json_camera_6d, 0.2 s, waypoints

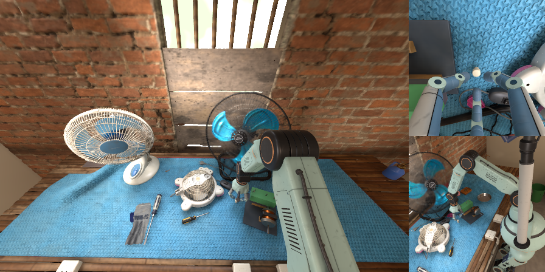R 199 361 818, 0 80 60, -63 -46 62, 30, tips 0 -24 147, 20 11 147, -20 12 146. Base. Camera 1569, 0 -80 -60
{"arm": {"position": [0.199, 0.361, 0.818], "rotation": [-0.774, 0.377, -0.509, -0.633, -0.463, 0.620], "gripper": 0.030, "thumb": [0.000, -0.024, 0.147], "index": [0.020, 0.011, 0.147], "middle": [-0.020, 0.012, 0.146]}, "base": [0.000, 0.000, 0.000]}

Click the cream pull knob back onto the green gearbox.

{"arm": {"position": [0.199, 0.371, 0.824], "rotation": [-0.774, 0.382, -0.506, -0.633, -0.468, 0.616], "gripper": 0.031, "thumb": [0.000, -0.024, 0.147], "index": [0.019, 0.012, 0.147], "middle": [-0.021, 0.011, 0.147]}, "base": [0.000, 0.000, 0.000]}
